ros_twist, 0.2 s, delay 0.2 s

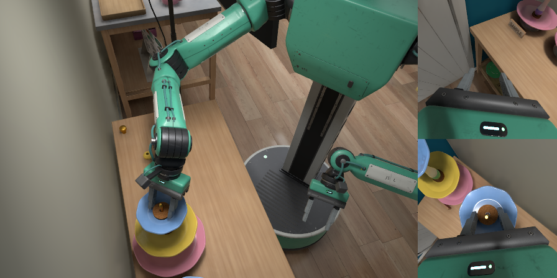R 744 -150 276, 41 7 -91, 22 -97 2, 48. L 437 195 120, 70 17 -70, 23 -97 -1, 59. Base. Camera 956 170 1051, -48 -37 -79, -62 79 1

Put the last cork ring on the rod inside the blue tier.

right_twist: {linear: {x: -0.001, y: -0.001, z: -0.002}, angular: {x: 0.00, y: 0.00, z: 0.00}}
right_gripper: {position: 0.062}
left_twist: {linear: {x: 0.000, y: 0.000, z: 0.000}, angular: {x: 0.00, y: 0.00, z: 0.00}}
left_gripper: {position: 0.059}
cmd_vel: {linear: {x: 0.000, y: 0.000}, angular: {z: 0.00}}
